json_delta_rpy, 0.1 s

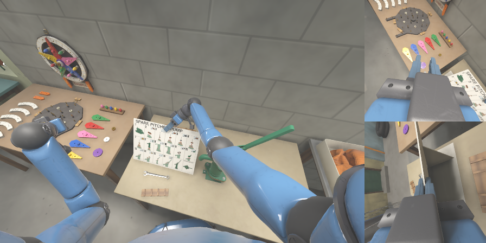R 635 23 247, -14 72 -68, 80 -32 -51, 7. L 527 456 471, 67 36 -65, 48 -88 0, 24. Base. Camera 107 -9 955, 63 -7 -78, -11 -99 0

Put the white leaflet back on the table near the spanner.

{"right": {"position": {"x": -0.2, "y": 1.3, "z": -1.1}, "rotation": {"roll": 0.0, "pitch": -0.2, "yaw": 0.4}, "grip": 0.43}}
